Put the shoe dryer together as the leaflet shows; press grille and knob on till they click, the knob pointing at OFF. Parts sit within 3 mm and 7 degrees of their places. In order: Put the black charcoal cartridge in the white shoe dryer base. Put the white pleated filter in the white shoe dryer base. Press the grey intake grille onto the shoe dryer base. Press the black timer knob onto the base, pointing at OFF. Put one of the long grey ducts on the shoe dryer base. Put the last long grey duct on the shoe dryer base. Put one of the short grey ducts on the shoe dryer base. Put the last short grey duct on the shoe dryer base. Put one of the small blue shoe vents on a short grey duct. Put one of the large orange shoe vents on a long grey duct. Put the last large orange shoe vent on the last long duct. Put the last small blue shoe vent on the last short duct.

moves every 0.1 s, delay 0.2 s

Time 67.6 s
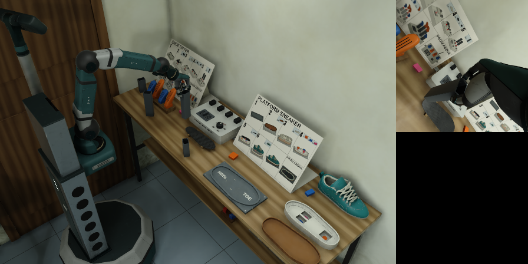C541 R482780661514598485571500571024t515519624i515572625m507543564e385703604

R562493505500504499500
R563496506500504499500
R562499506500503499500
R559502506500503499500
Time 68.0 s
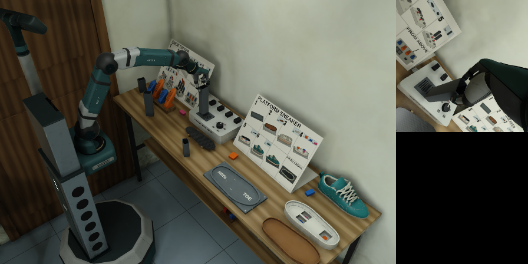C541 R507776663513598484575501567024t515519624i515572625m507544563e405712612

R554504505501503498500
R541508503
R526511502500501499500
R513508501
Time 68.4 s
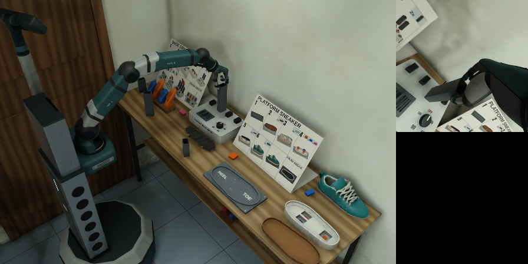C541 R530777666513598484577501563024t515519624i515572625m507544563e423729618

hold
hold
hold
R500500500500500499500
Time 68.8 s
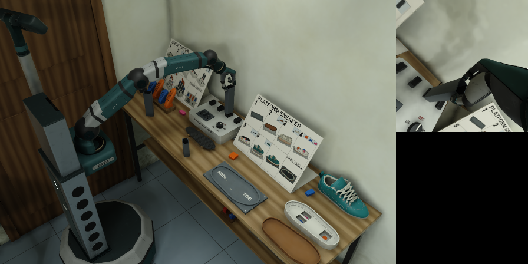C541 R535780666513598483578501563024t515519624i515572625m507544563e426734619

hold
R500502501501501499500
R501504502
R501505502501501500500
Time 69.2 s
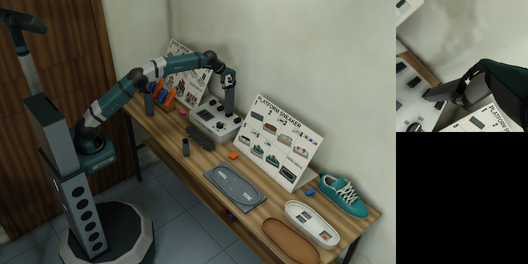C541 R535780666514598484578500563024t515519624i515572625m507544563e426733619

R500505501
R499507500
R499509500
R500510500
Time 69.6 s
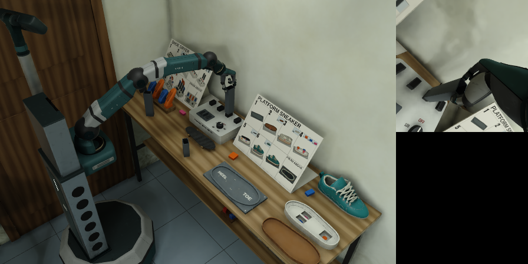C541 R535782667514598485578499562024t515519624i515572625m507544563e426733619

R501510499
R501510499
R500509499
hold
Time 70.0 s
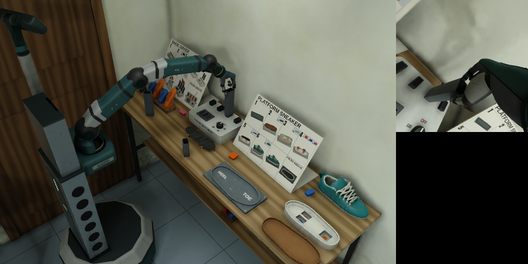C541 R535786667514598485578499562024t515519624i515572625m507544563e426733619

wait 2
Rt500516497i502484496
R500500500t500505499i501495499
Rt500499500i500501500
R500498500t500497500i500503500
R500489500t500495500i500505500
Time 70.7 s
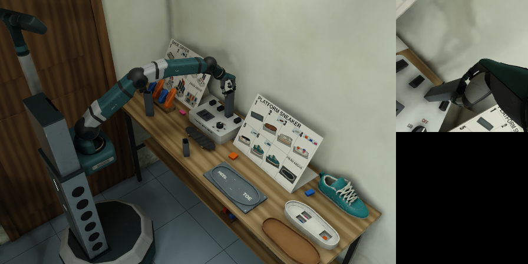C541 R535788667514598485578499562026t515518624i515574625m507544563e426733619

R499480500t500491500i500510500m500499505
R490477502500499500500t500495500i500508500m500500506
R478480505500497500500i500504500m500500506
R459486508499495500500m500500506
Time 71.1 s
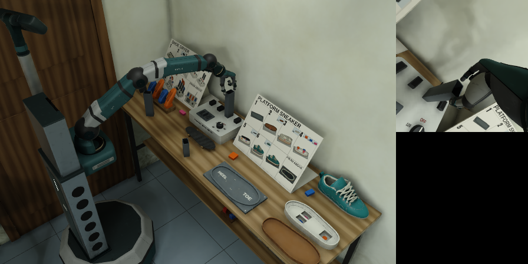C541 R533782667514598485578499562038t515510624i515583625m507544567e425731619

R444492511499493500500
R436496513499492500500m499500503
R434499514499492500500
R434502515499491500500m500500501
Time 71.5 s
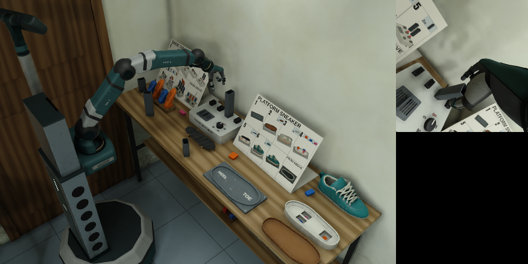C541 R513778671516597485572499569038t515510624i515583625m506544573e408716615

R434502515499491500500
R434503515499490500500
R433503515499490501500
R433504516499489501500
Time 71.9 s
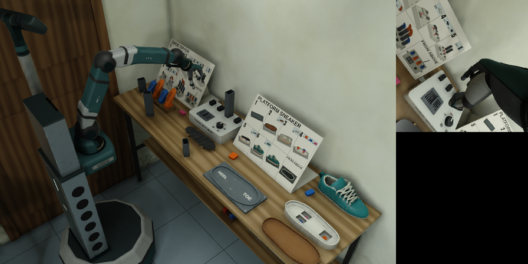C541 R486778676520597486562498578038t515510624i515583625m506544574e390705610

R433504516499488501500
R433505516499487500500
R432505516499487500500
R432506516499486501500
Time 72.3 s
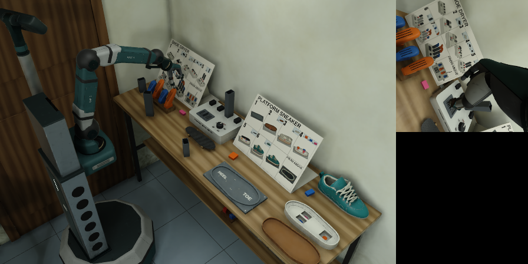C541 R460780681522597489549499587038t515510624i515583625m506544574e376700603

R433506516499486501500
R435508516500486501500
R439511515500486500500
R453513512500489500500
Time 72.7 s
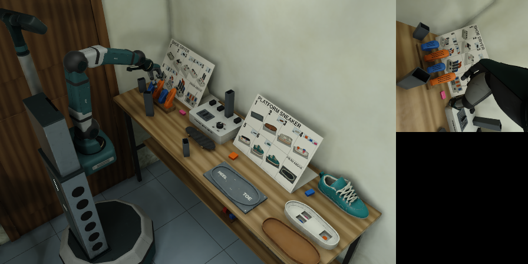C541 R433783686525597492530500595038t515510624i515583625m506544574e366699596

R468514509500493501500
R483510506
R492504504500499501500
hold
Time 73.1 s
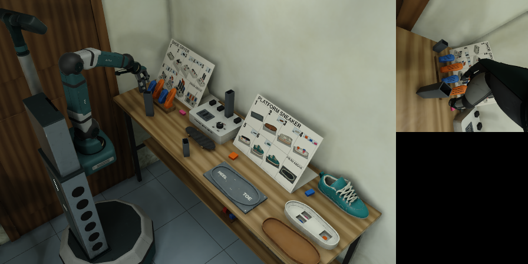C541 R420788690526597495520500598038t515510624i515583625m506544574e364699594

hold
hold
hold
R501511500500499499500t500505500i500495500
R503522500
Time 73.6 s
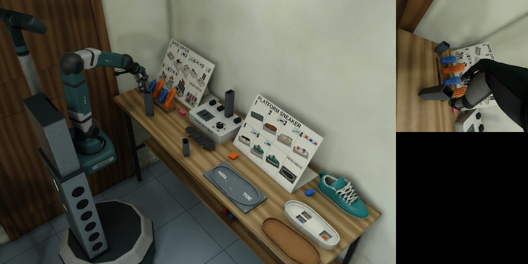C541 R419788690525597495519500598038t515510624i515583625m506544574e364699594

R504529499t500505500i500495500
R504529499t500504500i500495500
R503524499500500500500t500504500
R503516500t501500500i500498500
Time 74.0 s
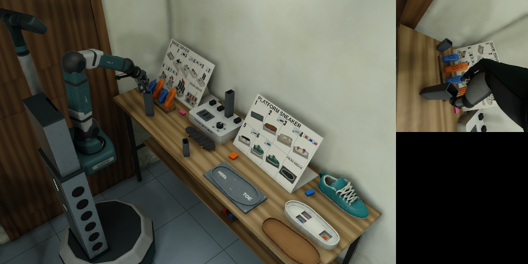C541 R420797690526596495519500598030t515515624i515578625m506544574e367699600

R502508499500500500500t501508499i501490499m500500499
Rt501500500i500499500m500500501
Rt500500501i500502500m500500501
hold
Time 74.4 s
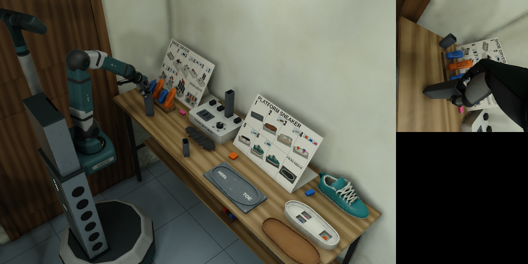C541 R421803690526596495519500598021t516520624i515571625m506544574e369699602

R500500500t499505500i500495500
Rt500506500i500495500
Rt500506500i500495500
Rt500505500i500495500
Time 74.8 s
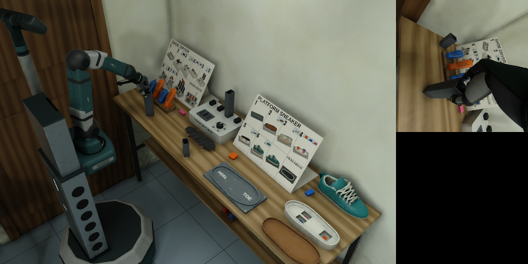C541 R421803690526596495519500598021t515521625i515571625m506544575e369699602

Rt500505500i500495500
Rt500502499i500499499
R500500500500499499500t500503499i500498499m500500498
R499501500499492493500m500500497
R498502499499484486500i500497500m500500497
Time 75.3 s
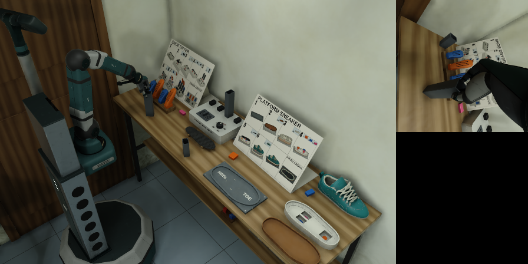C541 R421803690526596495519500598015t515525625i515568625m506544575e369699602

R496502498499478479500m500500498
R495503498500476475500
R496503498502480476500
R497502498503486482500
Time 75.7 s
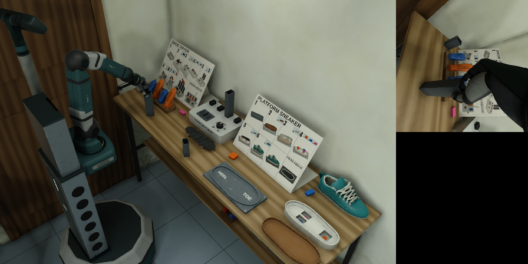C541 R421803690548588503495500600015t515526624i515568626m507544571e368699600

R498502499502493490500
R499501500
hold
hold
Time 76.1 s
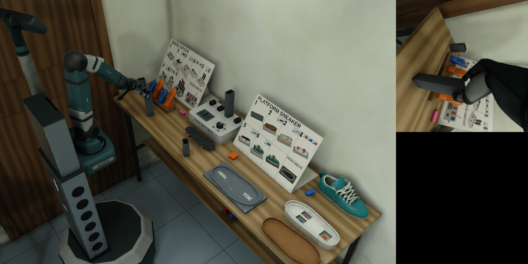C541 R421804690564575515478500597015t515526624i515568626m507544571e367699600

R500499500t500501500i500498500
Rt499500500i500499500
Rt500498500i500502500
R500499500t500496500i500505500
R500493500t500490500i500511500m500500501
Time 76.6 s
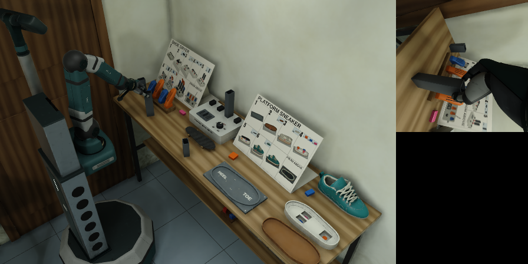C541 R421803690564575515478500597016t515525625i515569626m507544571e367699599

R501486500499501502500t500487500i500513500m500500502
R502484501498509513500m500500502
R504486502497520525500i500504500m500500502
R506491503499530532500
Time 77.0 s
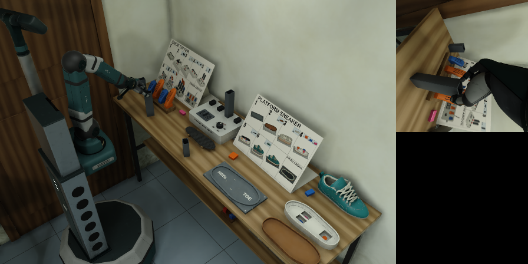C541 R421800690562577513479500598033t515514625i515581626m507544572e365699596

R507494502503536534500
R506497501507540532500
R506498499511542530500
R505500498515542527500
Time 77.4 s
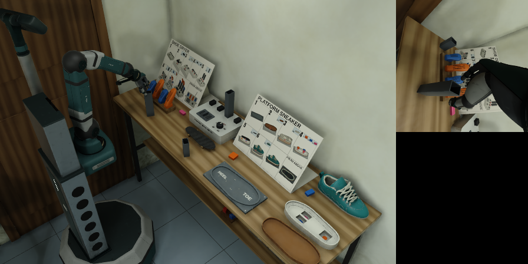C541 R421797690523597495524499597037t515511625i515583626m507544574e368699599

R505500496519542524500
R504501494523541521500
R503503493526539519500
R502508494526531515500
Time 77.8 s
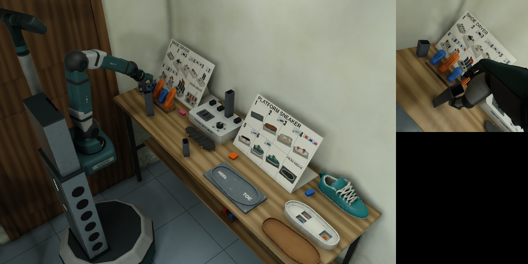C541 R422797690488598516575499566037t515511625i515583626m507544574e367699598

R501512495523523510500
R501514497514512505500
R501514499505504502500
R501509500
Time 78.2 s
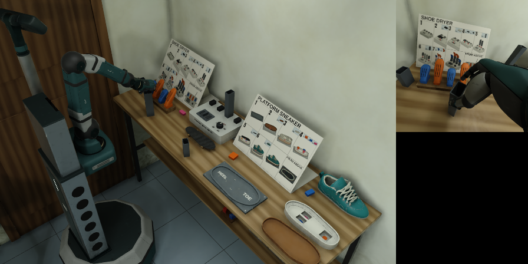C541 R422800689483583553595500531037t515511625i515583626m507544574e367699597

hold
R500500499500500500500
hold
Rt500506500i500497500
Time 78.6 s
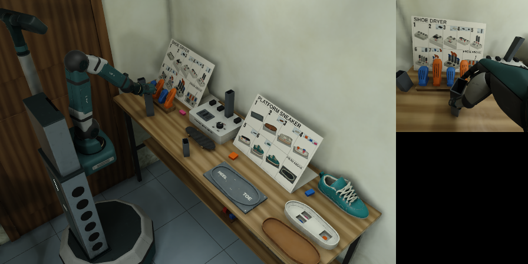C541 R422803689483582555596500529037t515511625i515583626m507544574e368699599

hold
Rt500505500i500496500
Rt500504500i500495500
Rt500504500i500494500
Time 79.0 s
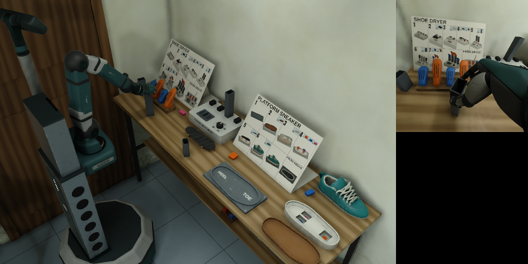C541 R422803689483582555596500529031t515516625i515580626m507544574e368699599

Rt500504500i500493500
Rt500504500
Rt501502499i501495499
R500500500499499500500i501496499m500500498
R500500501494495498500t500502499
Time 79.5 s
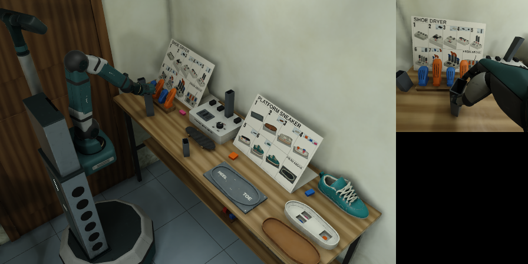C541 R422803689483582555596500529026t515518625i515575626m507544574e368699599

R500499503488490495500m500500497
R500499504482483492500
R500499504479477490500
R499499504480474488500
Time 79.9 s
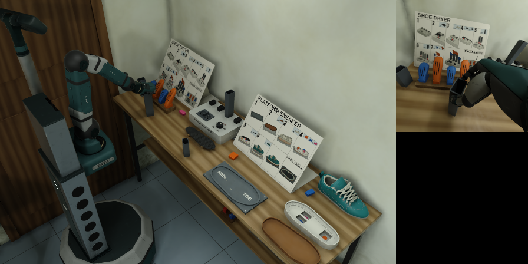C541 R422803689482588543592499539026t515517624i515574626m507544571e369699600

R498499505482472486500
R498500504484471485500
R497500503485470484500
R497500502488471484500
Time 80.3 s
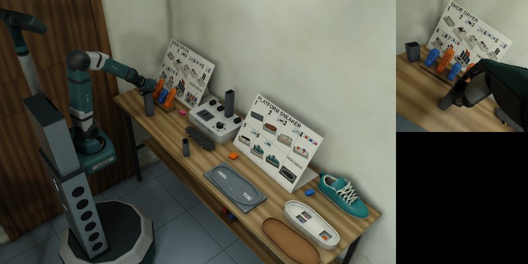C541 R422803690490599511571499570026t515517624i515574626m507544570e370699602

R496501502491474485500
R497501502494480487500
R497501501496485491500
R498500500498492495500
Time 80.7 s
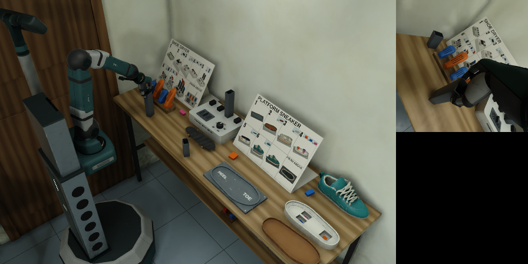C541 R422803690511599495539500592026t515517624i515574626m507544570e370700603

hold
hold
Rt501506500i500496500
R500499500t501512498i501490498m500500499
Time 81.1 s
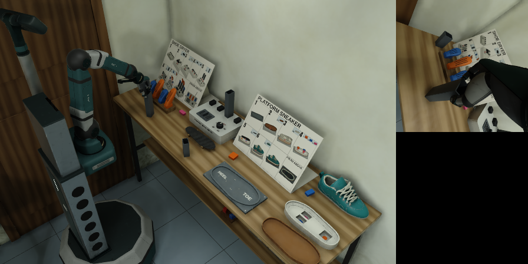C541 R421803690518598494529500596026t515518624i515574626m507544570e370700603

R503490499t502519497i502483496m500500497
R508480497500502500500t501521496i502480495
R522475492500506500500i502480495m500500497
R538477488500510500500m500500497
R552480487500512500500t502521495m500500497
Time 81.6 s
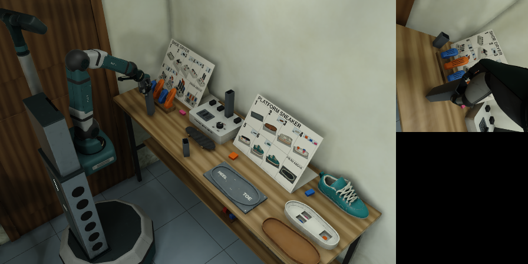C541 R425797688518598494533500594024t515519624i515573625m507544567e368699600

R558482488500512500500m500500497
R562484489500512499500
R563486490500511499500m500501498
R564487492500510499500
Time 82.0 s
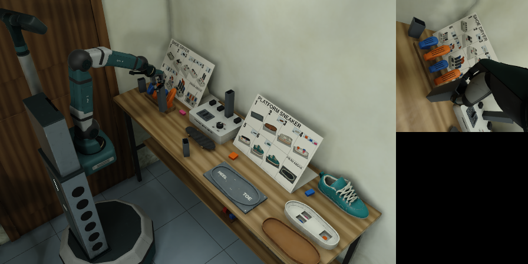C541 R447789684516598491548500588024t515519624i515573625m507544564e373700603

R564487493500510500500
R565488493500509500500
R565489494500508499500
R564489495500507499500
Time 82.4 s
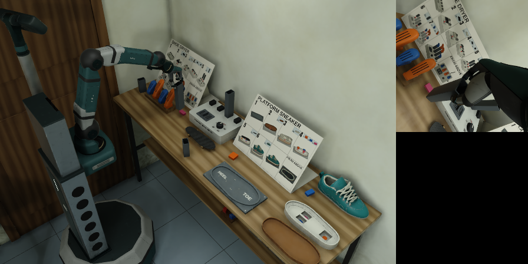C541 R472784682514598488560501580024t515519624i515573625m507545562e385704610

R564489496500507499500
R564491497500507499500
R564492497500506499500
R561495497500506499500
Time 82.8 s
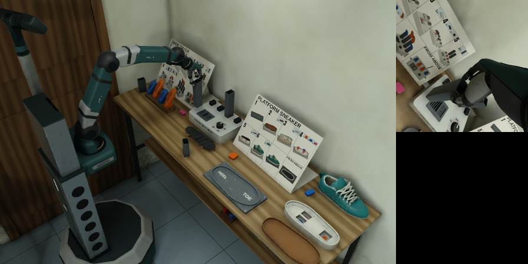C541 R498780681513598487568501573024t515519624i515573625m507545562e401712617

R556498497501505499500
R543503497500503499500
R528507498500502499500
R514506498
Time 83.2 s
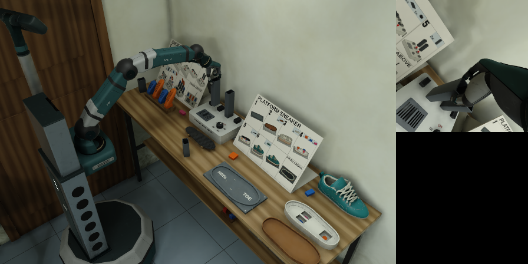C541 R520779680512598486573501568024t515519624i515573625m507545562e418726622

hold
hold
hold
R500502502
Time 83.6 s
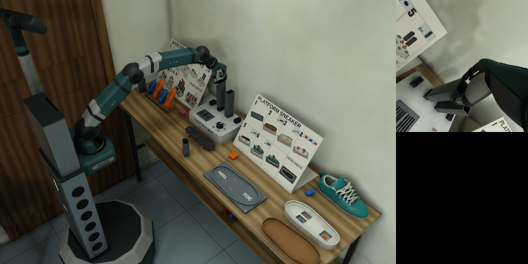C541 R524780680512598486574501568024t515519624i515573625m507545562e420729623

R500504503
R500506503
R500506501
R500507500500501500500
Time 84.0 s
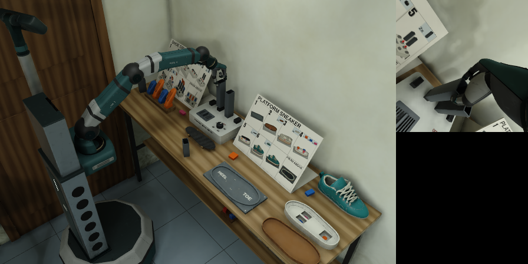C541 R524782681513598486573500568024t515519624i515573625m507545562e421730623

R500508500
R500510500
R500512499t501520496
R501512499
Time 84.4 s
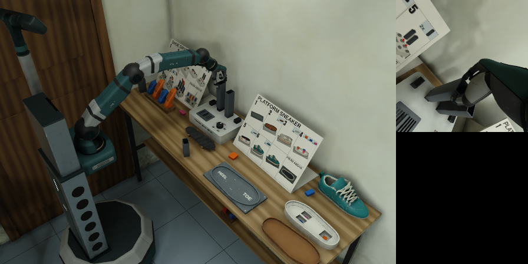C541 R524785681512598486574500567024t515520624i515573625m507545562e421730623

R500508498
R500505499
hold
hold
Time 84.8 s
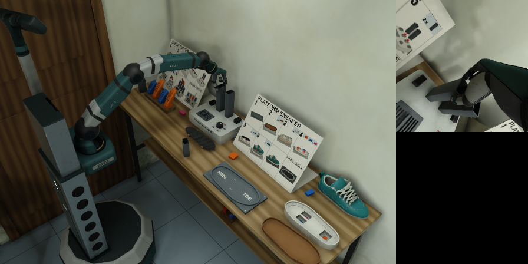C541 R524788680512598486574500567024t515519624i515573625m507545562e421730623

R500500500t500511498i501490498
Rt501500500i500499500
Rt500498500i500502500
R500498500t500496500i500504500
R500490500t500491500i500509500m500499503
R500480500m500499507
R498474497500501500500t500496500m500498507
R494473491500502501500m500500506
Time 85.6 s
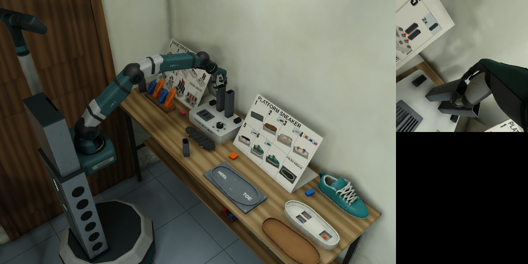C541 R524786680512598486574500567035t515512624i515581626m507544564e421729623

R485479477501503501500m500500505
R476488463501505501500
R469499454501507501500
R468508450501508501500
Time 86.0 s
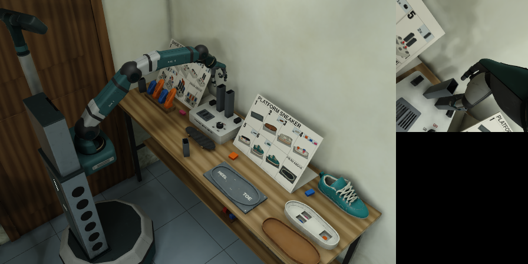C541 R520777674511598486576500565038t515510624i515583625m507543573e414720617

R468514449501508501500m500500501
R468516449501508501500
R468518450501508501500
R468521450501509502500
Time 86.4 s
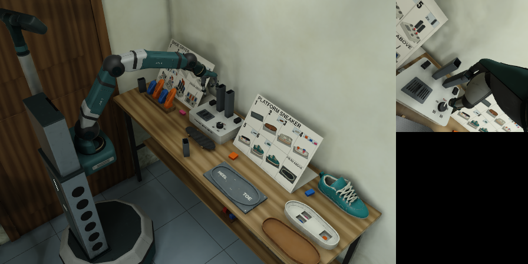C541 R506780654509599488583499556038t515510624i515583625m507543574e399708606

R469522449501509502500
R469522449500509502500
R469523450500510501500
R470524451501510501500
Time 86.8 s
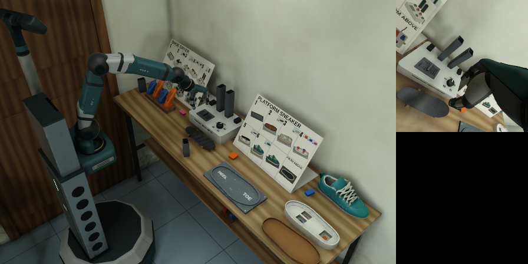C541 R493789634507599489589499545038t515510624i515583625m507543574e386702599

R472525453501510501500
R475524457500510501500
R481523467500507501500
R489519479500504501500
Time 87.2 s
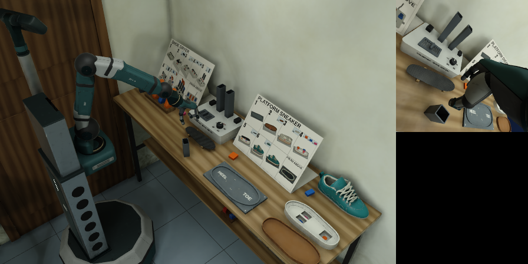C541 R480799615504599490595499532038t515510624i515583625m507543574e378700594

R496511489500502500500
R499504495
hold
hold
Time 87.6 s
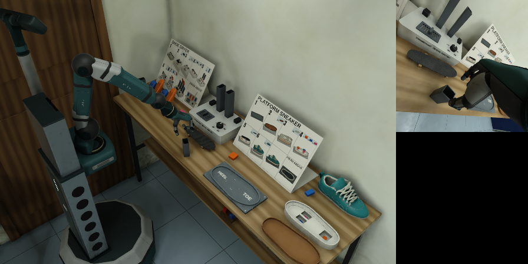C541 R476805608503599490597499526038t515510624i515583625m507543574e378700594

hold
R500500499
hold
R500500499
R501500499500500500500
hold
R500500500
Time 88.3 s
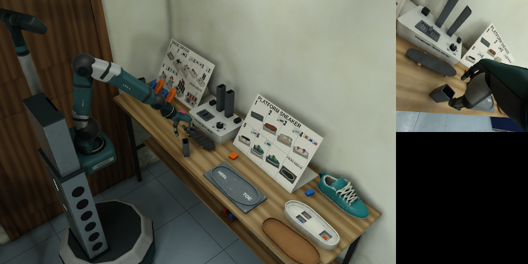C541 R476805607503599489597500526038t515510624i515583625m507543574e378700593

hold
R500506500499499500500t500505500i500495500
R500517500499498500500
R500526500499498500500i500495500
R500530499499499500500t500504500i500495500
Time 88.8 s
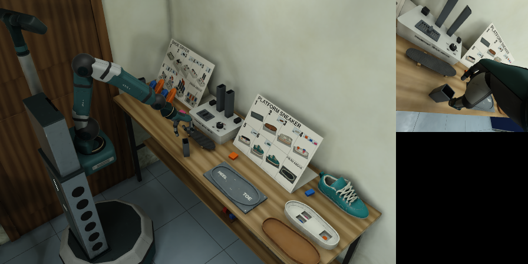C541 R476807607504599488596500527035t515512624i515581625m507543574e380700594

R501527498
R501521499t500504500
R500512499t501507499i501491499m500500499
R499505500t500502500i500499500m500501500
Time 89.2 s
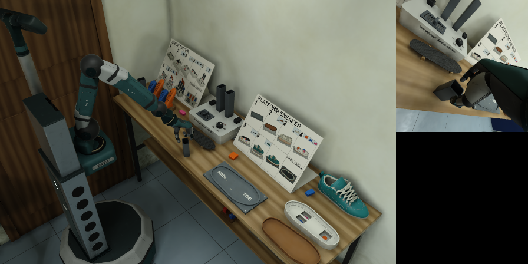C541 R477818607503599487596500528027t515517624i515575626m507543574e388702595

Ri500502500
R500500500
Rt500499500
Rt500505500i500495500
